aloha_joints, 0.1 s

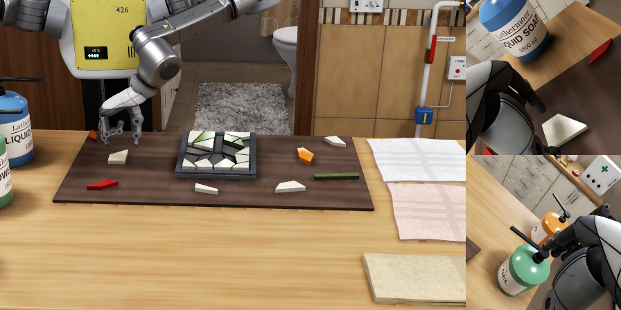R joints 90 69 -45 94 -100 96 -137, 614 -240 321, 0 0 -100, 100 0 0, 104, tips 9 -10 133, 25 112 135, 7 113 135, -11 113 131. L joints 101 49 -94 100 132 -45 -45, 608 29 63, -1 2 -100, 13 99 2, 31, tips 13 -18 134, 16 -83 136, 7 -47 80, -11 -44 71. Torso joints 616. Base. Camera 2103 88 733, -89 13 -43, 13 99 1
[1.760, 0.860, -1.645, 1.739, 2.300, -0.789, -0.777, 0.30, 0.013, -0.018, 0.134, 0.016, -0.083, 0.136, 0.007, -0.047, 0.080, -0.011, -0.044, 0.071, 1.572, 1.213, -0.790, 1.639, -1.749, 1.679, -2.399, 1.00, 0.009, -0.010, 0.133, 0.025, 0.112, 0.135, 0.007, 0.113, 0.135, -0.011, 0.113, 0.131, 0.616, 0.000, 0.000, 0.000]

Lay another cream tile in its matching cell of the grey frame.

[1.761, 0.853, -1.666, 1.773, 2.274, -0.720, -0.729, 0.29, 0.013, -0.018, 0.134, 0.016, -0.083, 0.136, 0.007, -0.047, 0.080, -0.011, -0.044, 0.071, 1.572, 1.212, -0.790, 1.639, -1.749, 1.679, -2.398, 1.00, 0.009, -0.010, 0.133, 0.025, 0.112, 0.135, 0.007, 0.113, 0.135, -0.011, 0.113, 0.131, 0.616, 0.000, 0.000, 0.000]
